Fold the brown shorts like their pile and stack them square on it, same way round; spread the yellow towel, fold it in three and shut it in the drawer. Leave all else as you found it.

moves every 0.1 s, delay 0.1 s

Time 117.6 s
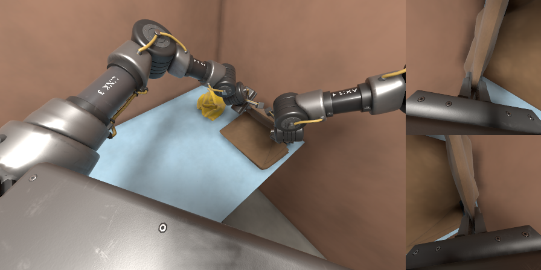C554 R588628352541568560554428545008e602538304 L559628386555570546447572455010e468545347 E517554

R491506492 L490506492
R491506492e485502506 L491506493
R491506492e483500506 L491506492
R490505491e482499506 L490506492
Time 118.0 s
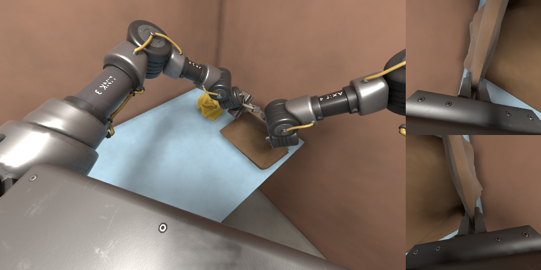C554 R584631349541568560554428544008e596538306 L555631383555570546446572455010e465546348 E517554

R490505491e481500506 L490505492
R491506492e480500506 L491505493
R492507493e482500505 L492507493
R492507493e480501505 L492507493
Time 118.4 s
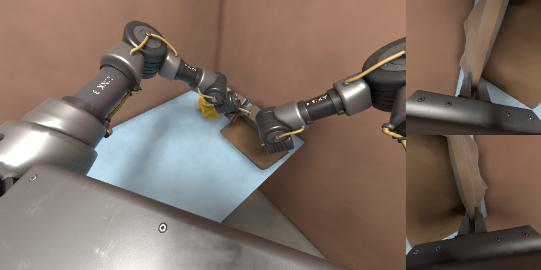C554 R580634346541568560554428544008e589538309 L552633380555570546447572455010e462547349 E517554

R493506493e482501504 L492507493e490509503
R492506493e484503504 L492506493e489512503
R492506493e487505503 L491507494e488511502
R492507492e485504503 L492507493e491507502
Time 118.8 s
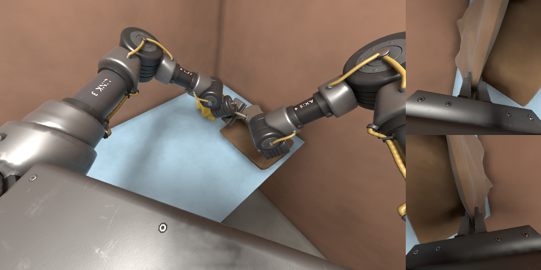C554 R577636343541568560554428544008e582539310 L549636377555570546446572455010e459550350 E517554

R492507492e483503503 L492506493e492506501
R492507492e481502503 L492506493
R492506493e479504503 L492507493
R492506493e482504502 L492507494
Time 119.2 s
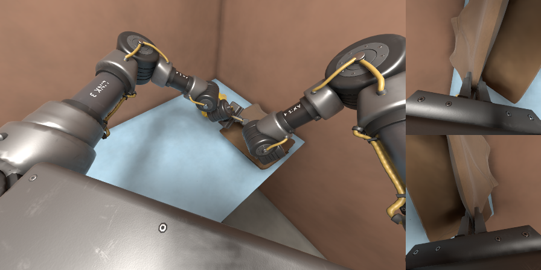C554 R574639341541568560554428545008e575540312 L545639374555570546446572455010e455552351 E517554

R493506494 L492506494
R495504496 L495504496
hold
hold
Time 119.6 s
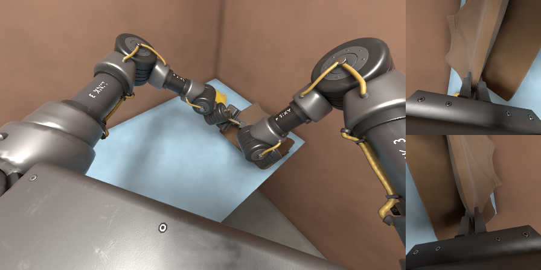C554 R571641339541568560554428545008e570541312 L543641373555570546447572455010e453554351 E517554

hold
R500500499
hold
hold
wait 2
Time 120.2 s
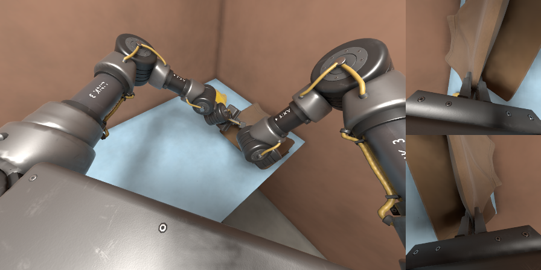C554 R571641339541568560554428545008e570542312 L543641373555570546446572455010e453554351 E517554

R496504496 L496504496
R493509493 L492509493
R490511491501500500500 L489512492e489515500
R490510492502500501500 L489511493e486518500
R491510492 L490510493e487515500
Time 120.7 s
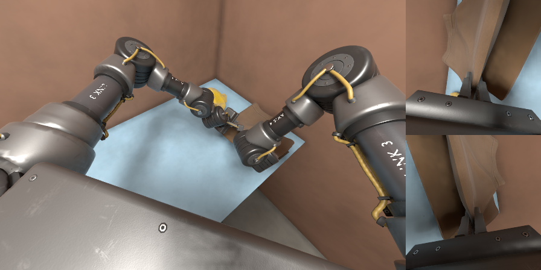C554 R569644337541568561554428544008e566545313 L541644370555570546446572455010e451557351 E517554

R492510493501500501500 L492510493
R493509493502500501500 L493508494
R494507494503500502500 L493508494
R495505495 L494505495
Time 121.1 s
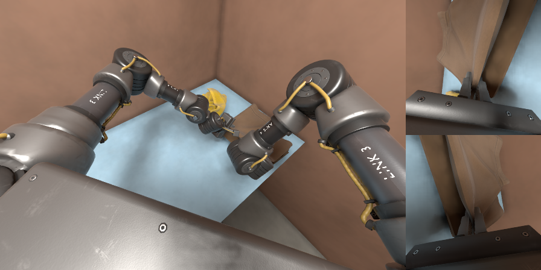C554 R566649334540568562555428543008e561551313 L537649368555570546446572455010e447562351 E517554

R496504496 L495504496
R497503497 L497503498
L498502499
hold
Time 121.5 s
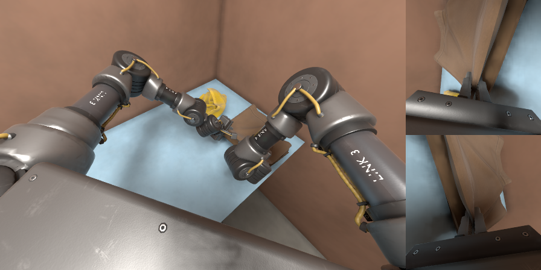C554 R564651332539567563556428542008e559554313 L536651366555570546447572455010e446564351 E517554

hold
hold
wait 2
R500499499500500500513 L499499500500499500510
R500498499500500500517 L499498500500499500514
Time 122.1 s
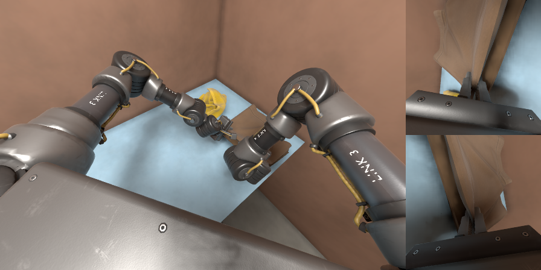C554 R564651332539567563556428542010e558554313 L535651366555570546447572455010e446564351 E517554

R500497499 L500497500
R499497500 L500497499500500500513
R499497499 L500497499
R498496498500500500504e494495500 L498496498
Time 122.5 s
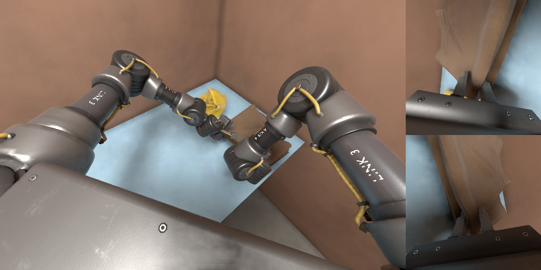C554 R564650332539567563556428542025e558554313 L535650366555570546447572455026e446564351 E517554

R496493496500500502500e493490500 L496493496499500501500
R493490494501500504500 L493490493498500503504
R491487492500500506500 L491486491497500504500
R489484491500499507503 L490484491497501504500
